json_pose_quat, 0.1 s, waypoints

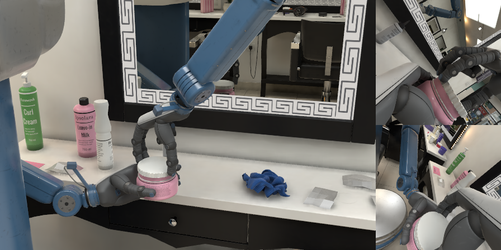R 168 -378 175, 0 1 -100, 50 86 0, 99, tips 21 7 177, 34 127 178, 9 128 178, -14 61 79, -31 60 72. L 166 -391 117, -24 -96 14, -97 24 -6, 108, tips 21 -4 178, 30 -141 179, 6 -126 179, -17 -132 172, -39 -129 154. Camera -983 -801 746, 90 26 -35, 27 -96 -1
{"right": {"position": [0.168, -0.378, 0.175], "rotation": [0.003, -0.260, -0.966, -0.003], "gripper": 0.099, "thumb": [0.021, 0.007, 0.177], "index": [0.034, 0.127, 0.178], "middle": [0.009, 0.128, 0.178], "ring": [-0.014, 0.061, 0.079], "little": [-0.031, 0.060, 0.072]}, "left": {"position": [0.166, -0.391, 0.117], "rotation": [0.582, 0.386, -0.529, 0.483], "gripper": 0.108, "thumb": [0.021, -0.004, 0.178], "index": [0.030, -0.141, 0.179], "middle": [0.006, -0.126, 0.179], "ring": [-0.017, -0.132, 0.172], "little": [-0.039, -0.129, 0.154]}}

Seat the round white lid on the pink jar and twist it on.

{"right": {"position": [0.168, -0.379, 0.175], "rotation": [0.001, -0.260, -0.966, -0.005], "gripper": 0.084, "thumb": [0.024, 0.038, 0.175], "index": [0.033, 0.111, 0.178], "middle": [0.009, 0.113, 0.176], "ring": [-0.014, 0.062, 0.079], "little": [-0.030, 0.059, 0.073]}, "left": {"rotation": [0.581, 0.387, -0.530, 0.482], "gripper": 0.095, "thumb": [0.022, -0.021, 0.180], "index": [0.028, -0.133, 0.181], "middle": [0.006, -0.117, 0.178], "little": [-0.040, -0.134, 0.152]}}
